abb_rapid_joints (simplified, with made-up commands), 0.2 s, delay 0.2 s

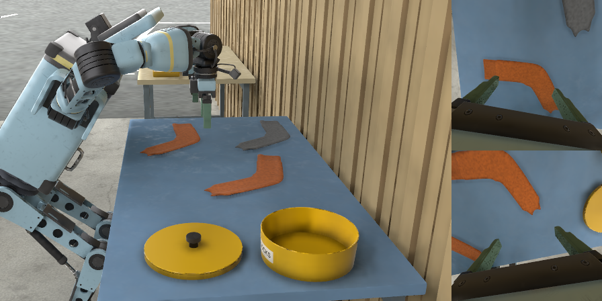R joints 4 128 43 95 123 -92 30, 494 -369 221, 0 0 -100, 0 -100 0, 110. L joints 144 31 -88 102 109 -98 73, 484 120 168, 0 0 -100, 0 -100 0, 110. Torso joints 284. Base. Camera 397 -1796 642, 10 93 -34, 99 -10 1
T_ROB_R: MoveAbsJ [4.2,128.4,43.1,95.4,122.8,-92.2,29.8], v10, fine, tool0;
T_ROB_R: g_MoveTo 110.0;
T_ROB_L: MoveAbsJ [144.4,31.2,-87.8,101.9,109.2,-98.4,72.6], v10, fine, tool0;
T_ROB_L: g_MoveTo 110.0;
Set_torso [284.0];
Set_base [0.0,0.0,0.0];

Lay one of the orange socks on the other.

T_ROB_R: MoveAbsJ [4.1,128.4,43.0,95.4,122.8,-92.2,29.7], v400, fine, tool0;
T_ROB_L: MoveAbsJ [144.3,31.1,-87.8,101.8,109.2,-98.4,72.6], v300, fine, tool0;
Set_base [9.8,-16.6,-9.2];
